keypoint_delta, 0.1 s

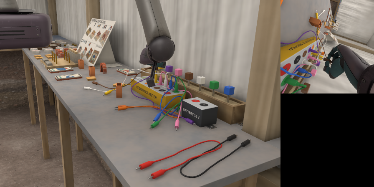R 73 216 1019, 51 41 76, -82 -3 57, 0, tips 18 39 105, 18 58 106, 6 45 63, -10 42 56, -22 41 51. Base. Camera 352, 0 31 95, 100 -1 0

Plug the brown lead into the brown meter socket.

R503554488500481511500481510t502516489i504484490m500500500r500500500l501499501 B500500500
